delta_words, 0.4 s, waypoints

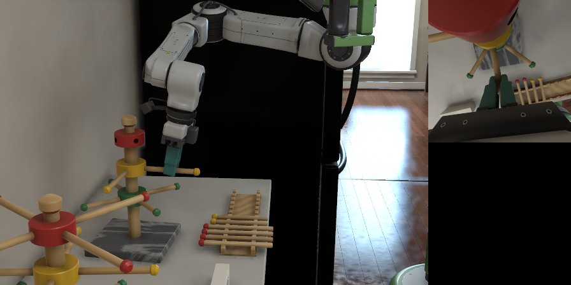R -108 466 1387, -20 98 4, 21 0 98, 11. Base. Camera 671, 0 28 96, 100 1 0

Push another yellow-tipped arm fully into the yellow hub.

R left 4 away 2 tipaway 12 tipright 2 close 11 B500500500
